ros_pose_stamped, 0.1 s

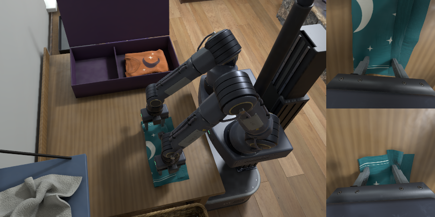R 406 -18 14, 0 0 -100, -100 -7 0, 61. L 389 199 14, -1 0 -100, -100 -7 1, 61. Base. Camera 530 591 1040, -15 -55 -82, -98 21 3
right_pose: {position: {x: 0.4059, y: -0.0182, z: 0.0142}, orientation: {x: 0.732, y: -0.681, z: 0.001, w: 0.001}}
right_gripper: {position: 0.0614}
left_pose: {position: {x: 0.3892, y: 0.1994, z: 0.0138}, orientation: {x: 0.733, y: -0.680, z: -0.002, w: 0.004}}
left_gripper: {position: 0.0615}
base: {forward: 0.0000, left: 0.0000, turn_left: 0.000}

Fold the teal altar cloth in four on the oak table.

right_pose: {position: {x: 0.4028, y: -0.0185, z: 0.0116}, orientation: {x: 0.732, y: -0.681, z: 0.000, w: 0.003}}
right_gripper: {position: 0.0672}
left_pose: {position: {x: 0.3847, y: 0.1995, z: 0.0120}, orientation: {x: 0.733, y: -0.680, z: -0.004, w: 0.006}}
left_gripper: {position: 0.0665}
